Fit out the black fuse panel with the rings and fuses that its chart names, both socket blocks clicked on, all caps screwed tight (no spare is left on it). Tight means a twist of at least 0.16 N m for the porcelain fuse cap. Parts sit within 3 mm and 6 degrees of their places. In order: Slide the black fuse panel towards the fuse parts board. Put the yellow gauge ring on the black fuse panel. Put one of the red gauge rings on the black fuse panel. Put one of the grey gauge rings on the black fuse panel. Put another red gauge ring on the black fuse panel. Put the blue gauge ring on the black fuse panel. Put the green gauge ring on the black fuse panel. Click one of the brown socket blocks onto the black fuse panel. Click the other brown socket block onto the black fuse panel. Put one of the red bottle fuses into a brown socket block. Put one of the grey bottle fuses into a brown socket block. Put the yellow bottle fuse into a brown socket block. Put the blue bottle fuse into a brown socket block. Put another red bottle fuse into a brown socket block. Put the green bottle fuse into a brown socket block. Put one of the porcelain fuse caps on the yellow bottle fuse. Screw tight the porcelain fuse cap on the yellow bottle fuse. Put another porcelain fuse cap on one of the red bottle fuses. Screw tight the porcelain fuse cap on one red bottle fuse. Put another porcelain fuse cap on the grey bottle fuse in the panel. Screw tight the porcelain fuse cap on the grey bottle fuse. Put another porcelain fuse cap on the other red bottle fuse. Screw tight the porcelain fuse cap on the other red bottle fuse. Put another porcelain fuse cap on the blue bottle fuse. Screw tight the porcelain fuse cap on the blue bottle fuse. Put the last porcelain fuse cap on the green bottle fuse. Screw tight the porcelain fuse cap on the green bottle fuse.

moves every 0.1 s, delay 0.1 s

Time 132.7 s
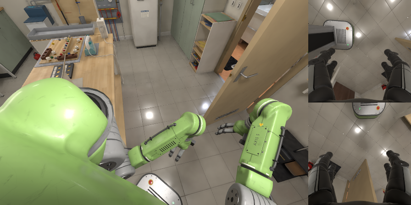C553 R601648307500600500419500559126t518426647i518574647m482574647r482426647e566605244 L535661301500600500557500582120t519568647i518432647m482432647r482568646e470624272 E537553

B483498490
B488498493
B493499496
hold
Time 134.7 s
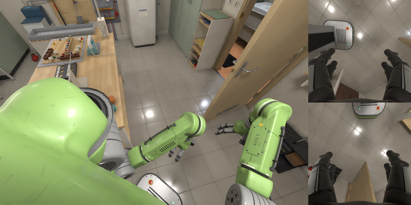C553 R601649307500600500419500559126t518426647i518574647m482574647r482426647e566605241 L535661301500600500557500582120t519568647i518432647m482432647r482568646e470624270 E537553

B471526499
B468529499
B466531499
B463533499
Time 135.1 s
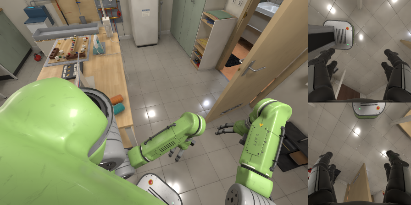C553 R601649307500600500419500559126t518426647i518574647m482574647r482426647e567605242 L535661301500600500557500582120t519568647i518432647m482432647r482568646e471624270 E537553

B461535499
B459538499
B458539499
B456541499
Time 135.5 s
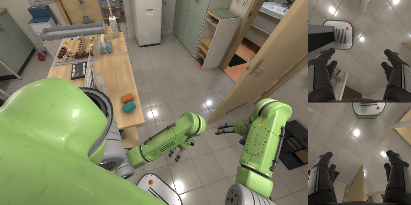C553 R601649307500600500419500559126t518426647i518574647m482574647r482426647e565605241 L535661301500600500557500582120t519568647i518432647m482432647r482568646e469624270 E537553

B453543499
B451544499
B450545499
B449547498
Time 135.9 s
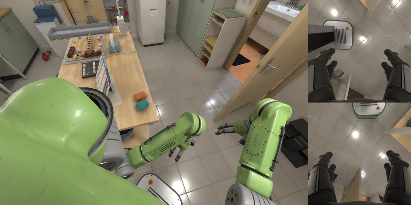C553 R601649307500600500419500559126t518426647i518574647m482574647r482426647e568605242 L535661301500600500557500582120t519568647i518432647m482432647r482568646e472624270 E537553

B447549498
B445550499
B444550499
B444551499
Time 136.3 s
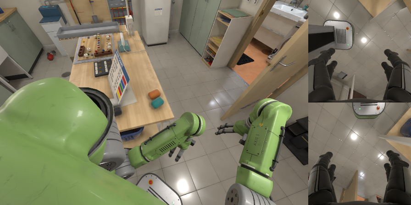C553 R601649307500600500419500559126t518426647i518574647m482574647r482426647e569605242 L535661301500600500557500582120t519568647i518432647m482432647r482568646e473624271 E537553

B443552498
B442553498
B441554498
B441554499
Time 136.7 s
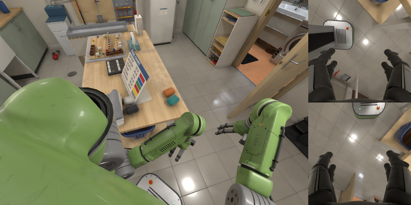C553 R601649307500600500419500559126t518426647i518574647m482574647r482426647e569605242 L535661301500600500557500582120t519568647i518432647m482432647r482568646e473624271 E537553

B440555499
B440555499
B440555498
B440554498
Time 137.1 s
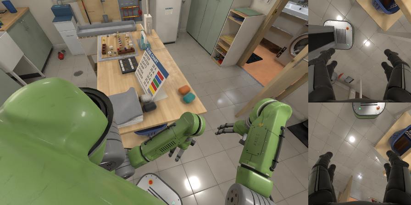C553 R601648307500600500419500559126t518426647i518574647m482574647r482426647e569605242 L535661301500600500557500582120t519568647i518432647m482432647r482568646e473624271 E537553

B440554498
B441554499
B441554499
B442553499
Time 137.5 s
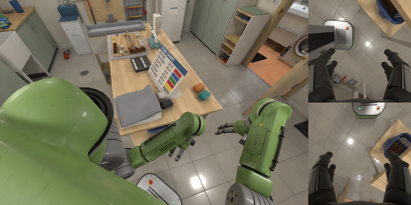C553 R601649307500600500419500559126t518426647i518574647m482574647r482426647e569605242 L535661301500600500557500582120t519568647i518432647m482432647r482568646e473624271 E537553

B442553498
B443552498
B444551499
B445550499
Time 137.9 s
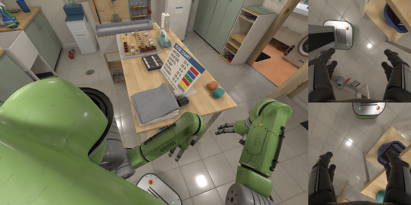C553 R601648307500600500419500559126t518426647i518574647m482574647r482426647e569605242 L535661301500600500557500582120t519568647i518432647m482432647r482568646e473624271 E537553

B446549499
B448548498
B449546499
B451544499
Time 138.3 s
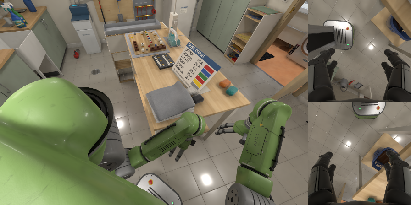C553 R601648307500600500419500559126t518426647i518574647m482574647r482426647e569605242 L535661301500600500557500582120t519568647i518432647m482432647r482568646e473624271 E537553

B452543499
B455542498
B456540499
B458538499
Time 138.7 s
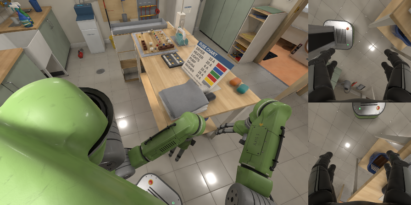C553 R601648307500600500419500559126t518426647i518574647m482574647r482426647e569605242 L535661301500600500557500582120t519568647i518432647m482432647r482568646e473624271 E537553

B460536499
B463534499
B465532499
B468530499
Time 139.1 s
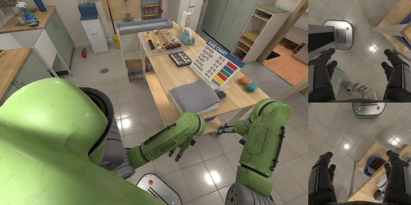C553 R601648307500600500419500559126t518426647i518574647m482574647r482426647e568605242 L535661301500600500557500582120t519568647i518432647m482432647r482568646e472624271 E537553

B470527499
B472525500
B475523500
B478521500
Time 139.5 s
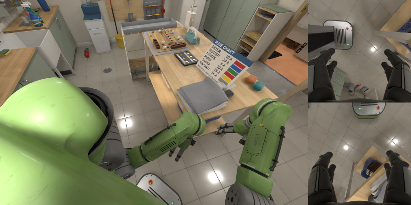C553 R601648307500600500419500559126t518426647i518574647m482574647r482426647e567605242 L535661301500600500557500582120t519568647i518432647m482432647r482568646e472624270 E537553

B481518499
B483515499
B486513499
B488510500
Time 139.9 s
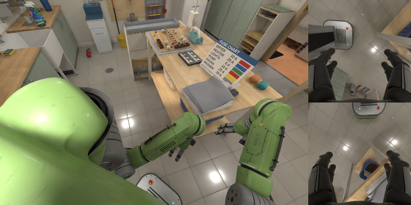C553 R601648307500600500419500559126t518426647i518574647m482574647r482426647e567605242 L535661301500600500557500582120t519568647i518432647m482432647r482568646e471624270 E537553

B491508500
B494505500
hold
hold
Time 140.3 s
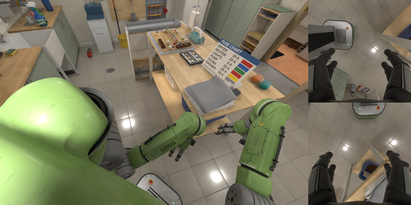C553 R601648307500600500419500559126t518426647i518574647m482574647r482426647e566605242 L535661301500600500557500582120t519568647i518432647m482432647r482568646e470624270 E537553

hold
hold
B500502498
B499506496
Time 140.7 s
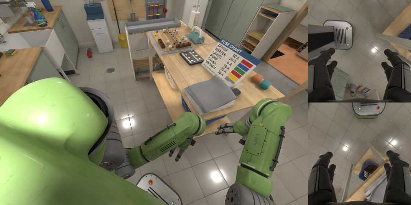C553 R601649307500600500419500559126t518426647i518574647m482574647r482426647e565605241 L535661301500600500557500582120t519568647i518432647m482432647r482568646e469624270 E537553

B499511493
B499514490
B499518487
B499522484
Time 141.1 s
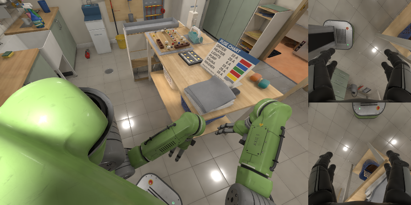C553 R601648307500600500419500559126t518426647i518574647m482574647r482426647e566605242 L535661301500600500557500582120t519568647i518432647m482432647r482568646e470624270 E537553

B499526481
B499528479
B499532477
B499536474
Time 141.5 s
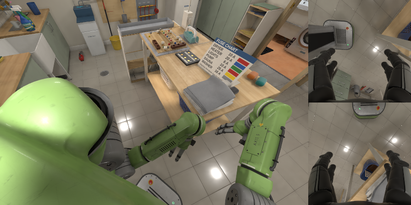C553 R601649307500600500419500559126t518426647i518574647m482574647r482426647e566605241 L535661301500600500557500582120t519568647i518432647m482432647r482568646e470624269 E537553

B499540471
B498543469
B498546467
B499549465
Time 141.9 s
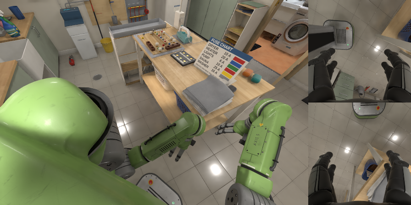C553 R601649307500600500419500559126t518426647i518574647m482574647r482426647e567605241 L535661301500600500557500582120t519568647i518432647m482432647r482568646e470624269 E537553

B499552462
B499554460
B499557458
B499560457
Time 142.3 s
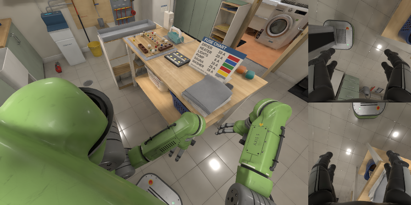C553 R601649307500600500419500559126t518426647i518574647m482574647r482426647e567605241 L535661301500600500557500582120t519568647i518432647m482432647r482568646e471624268 E537553

B498562455
B499564453
B499565452
B499567451
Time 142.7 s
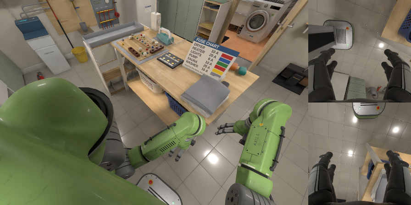C553 R601648307500600500419500559126t518426647i518574647m482574647r482426647e568605241 L535661301500600500557500582120t519568647i518432647m482432647r482568646e472624268 E537553

B499569450
B499570449
B499572448
B499572448
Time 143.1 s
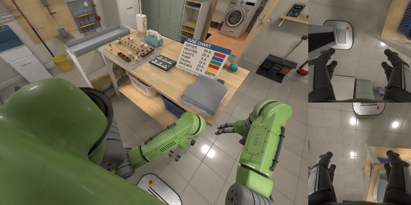C553 R601649307500600500419500559126t518426647i518574647m482574647r482426647e568605241 L535661301500600500557500582120t519568647i518432647m482432647r482568646e472624268 E537553

B499573447
B499574446
B499574446
B499574446
